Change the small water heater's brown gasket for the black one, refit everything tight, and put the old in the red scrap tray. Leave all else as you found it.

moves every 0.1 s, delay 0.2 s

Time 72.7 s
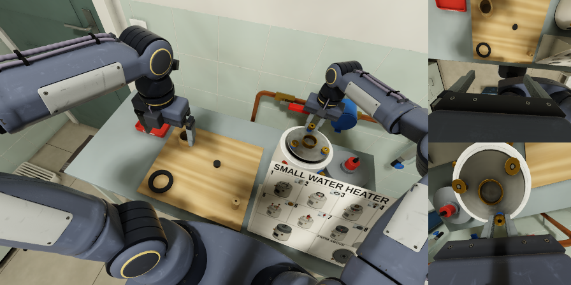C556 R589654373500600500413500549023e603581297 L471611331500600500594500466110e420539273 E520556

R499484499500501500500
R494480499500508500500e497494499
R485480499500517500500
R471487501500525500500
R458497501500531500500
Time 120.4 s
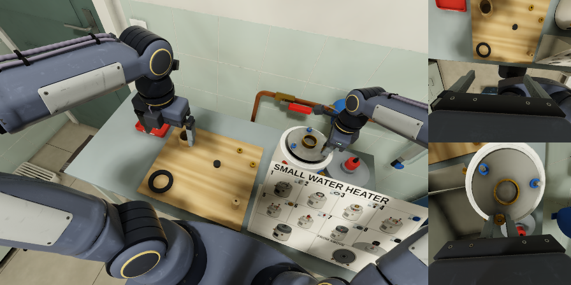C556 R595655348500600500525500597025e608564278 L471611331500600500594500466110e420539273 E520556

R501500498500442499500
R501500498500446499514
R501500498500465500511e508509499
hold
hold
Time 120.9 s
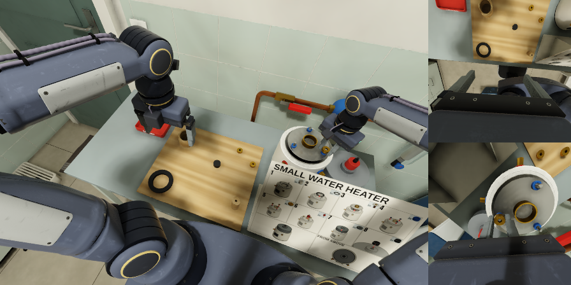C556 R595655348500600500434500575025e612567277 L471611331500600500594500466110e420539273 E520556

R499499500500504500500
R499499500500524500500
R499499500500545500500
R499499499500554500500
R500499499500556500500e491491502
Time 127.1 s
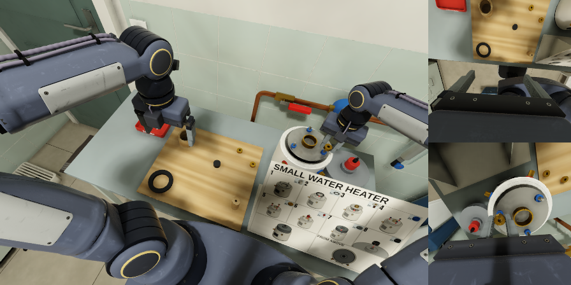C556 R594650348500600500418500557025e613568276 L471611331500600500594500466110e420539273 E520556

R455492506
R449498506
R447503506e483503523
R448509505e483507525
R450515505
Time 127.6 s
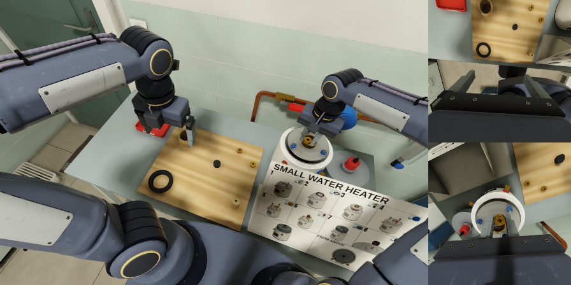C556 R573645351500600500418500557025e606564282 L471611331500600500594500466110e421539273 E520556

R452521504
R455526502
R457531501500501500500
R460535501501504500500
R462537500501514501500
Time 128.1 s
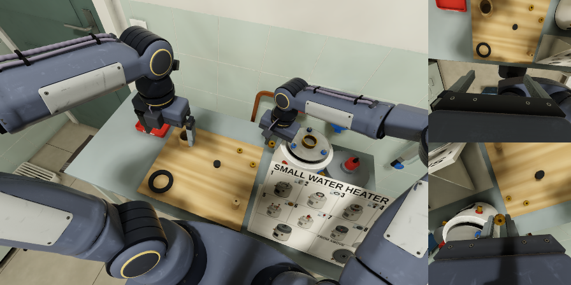C556 R547657353500600500418500557025e595569296 L471611331500600500594500466110e421539273 E520556

R464536499501523501500
R465538500500528500500e471520523
R467539500500528500500
R470543500501528500500
R475543500501527500500
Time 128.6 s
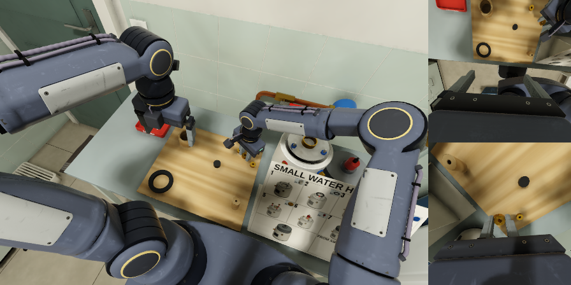C556 R527678354500600499444501583025e580579309 L471612331500600500594500466110e421539273 E520556

R483540499500523500500
R491534499500516500500
R497524499501509501500
R500513499
R501505499
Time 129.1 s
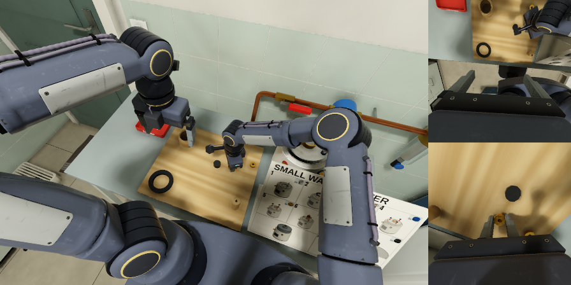C556 R517699354500600499480501598025e566591317 L471612331500600500594500466110e421539273 E520556

hold
hold
R501501499500500500514
R501501499500500500511
hold
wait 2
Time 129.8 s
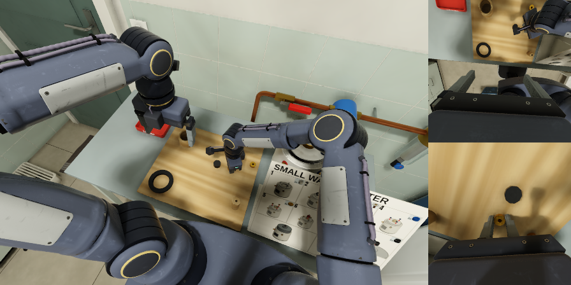C556 R517702354500600500482500598032e565593318 L471612331500600500594500466110e421539273 E520556

hold
R500497498
R500489499
R501479499
R508467501500503500500
R516459503500506500500e518477489
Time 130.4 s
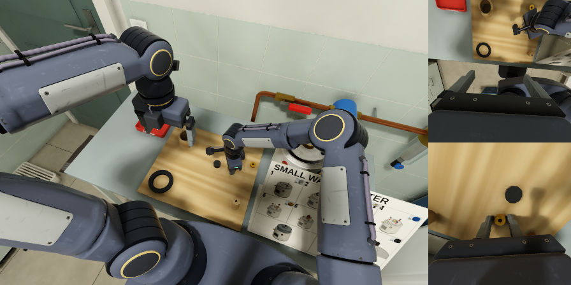C556 R517699354500600500482500598036e566590317 L471612331500600500594500466110e421539273 E520556

R524456505500508500500
R529457505499508500500
R533457507500508500500
R533460508500508500500
R534460508500509500500
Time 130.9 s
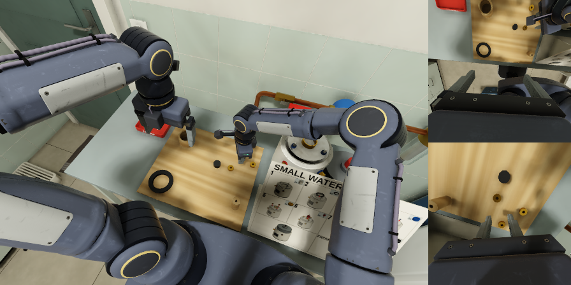C556 R526679357500600500492500600036e575579311 L471612331500600500594500466110e421539273 E520556

R535461508499509500500
R537463508499508500500
R538465508500508499500
R541468509500508499500
R544471510500509500500e516497488
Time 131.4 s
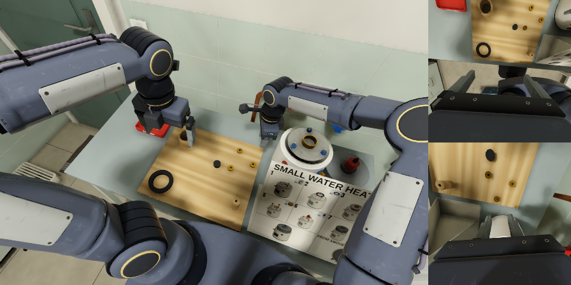C556 R547656362500600500510500600036e587567299 L471612331500600500594500466110e421539273 E520556

R546477511500509500500
R549481512500508500500
R550485512500508500500
R549491511500508500500
R541499510500507499500
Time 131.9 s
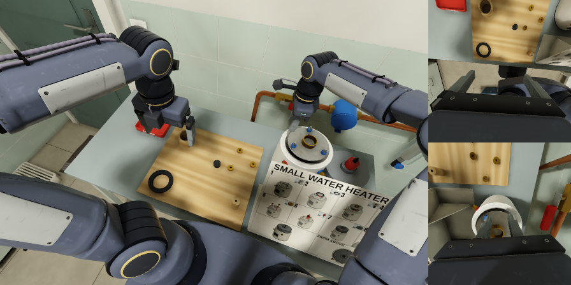C556 R572642369500600500525500597036e594567295 L471611331500600500594500466110e421539273 E520556

R530507507500506499500
R517515504501504500500
R507519500501502500500
R502512499
hold
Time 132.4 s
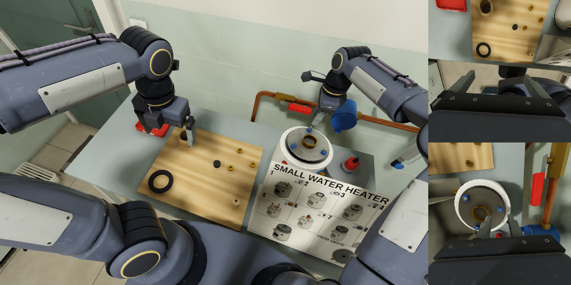C556 R588645373500600500535500593036e597571296 L471611331500600500594500466110e420539273 E520556

hold
hold
R498510499
R497521499
R498524499
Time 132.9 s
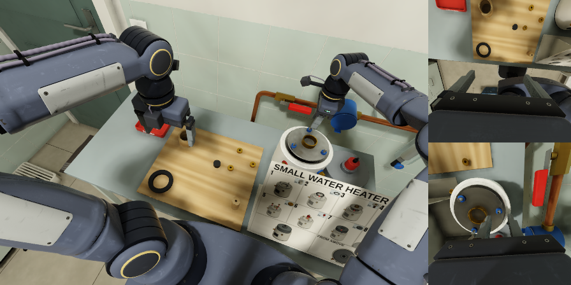C556 R589648373500600500536500593036e597572296 L471611331500600500594500466110e420539273 E520556

R499520499
R500513499
R501505499
hold
hold
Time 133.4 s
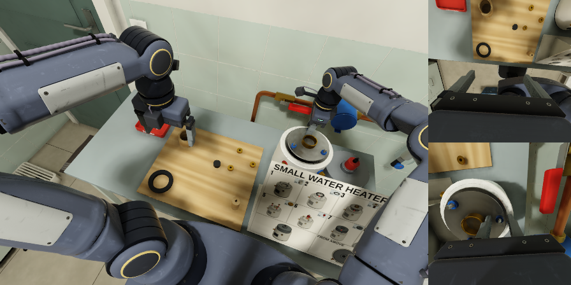C556 R588659373500600500536500593036e598576298 L471611331500600500594500466110e420539273 E520556

R499499499500500500471
hold
hold
hold
hold
hold
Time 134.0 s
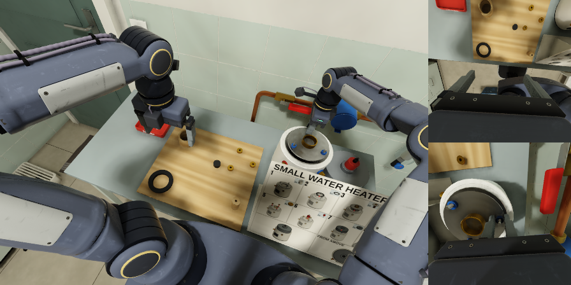C556 R588659373500600500536500593017e598576299 L471611331500600500594500466110e420539273 E520556

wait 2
R500492499
R500485499
R500481499e500496497
R499480499500501500500e500496497
R494479499500504500500
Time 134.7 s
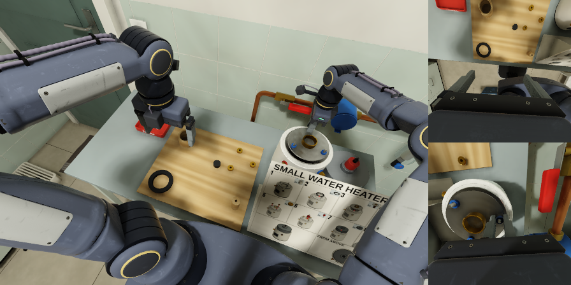C556 R588656373500600500536500593016e598575298 L471611331500600500594500466110e420539273 E520556

R485478499500508500500
R472486499500511500500
R458497499499514500500
R452510499499515500500
R453520500500516500500
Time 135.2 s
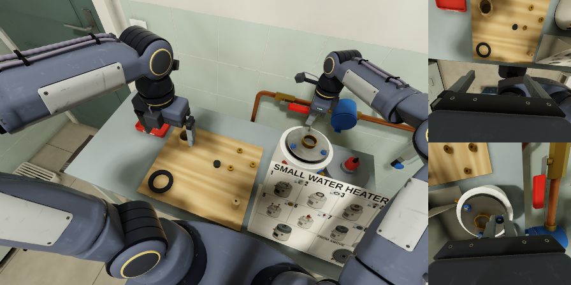C556 R582646373500600500546500589016e594571297 L471611331500600500594500466110e420539273 E520556

R457529500501516500500
R462535499501516500500
R466541499500517500500
R471543499500516501500
R475546499501516501500e487523517
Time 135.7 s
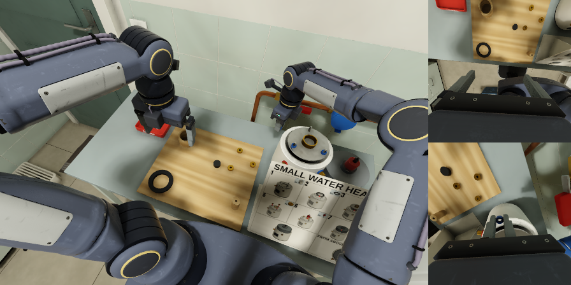C556 R558658373500600500570500571016e583572304 L471611331500600500594500466110e421539273 E520556

R479547499501516500500
R484548499500516500500
R488549499500516500500
R494543499501513500500
R497536499501509500500
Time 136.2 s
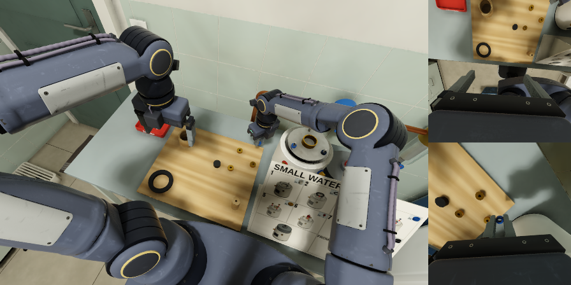C556 R545684373500600499589500546016e574585314 L471611331500600500594500466110e421539273 E520556

R500523499501505500500
R501514499500502500500
R501505500
hold
hold
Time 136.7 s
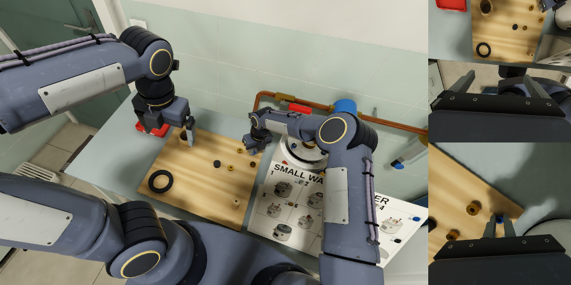C556 R543701373500600500595500532016e570595318 L471611331500600500594500466110e421539273 E520556

R500500498500500500520
hold
hold
hold
hold
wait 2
